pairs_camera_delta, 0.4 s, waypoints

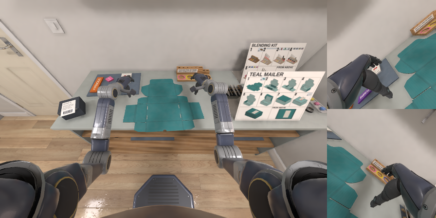R 207 -159 739, -7 21 98, -14 -97 20, 96, tips 15 -8 124, 21 102 125, 4 104 125, -12 103 122, -28 101 104. L -217 -139 726, 5 21 98, -11 97 -20, 96, tips 15 8 124, 21 -102 125, 4 -103 125, -12 -103 122, -28 -101 104. Base. Head 0 52. Camera 607, 0 -61 -79

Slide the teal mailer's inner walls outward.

R: position x=-2 y=+43 z=+71 rotation rx=+0.1 ry=+0.0 rz=+0.0 grip=-12 thumb thumb_x=+0 thumb_y=+5 thumb_z=+0 index index_x=+0 index_y=-6 index_z=+0 middle middle_x=+0 middle_y=-8 middle_z=+0 ring ring_x=+0 ring_y=-6 ring_z=+0 little little_x=+0 little_y=-4 little_z=+2 | L: position x=-1 y=+43 z=+70 rotation rx=+0.1 ry=+0.0 rz=+0.0 grip=-12 thumb thumb_x=+0 thumb_y=-5 thumb_z=+0 index index_x=+0 index_y=+6 index_z=+0 middle middle_x=+0 middle_y=+8 middle_z=+0 ring ring_x=+0 ring_y=+6 ring_z=+0 little little_x=+0 little_y=+4 little_z=+2 | base forward=+0 left=+0 turn_left=+0.0 | head pan=-0.1 tilt=-0.1
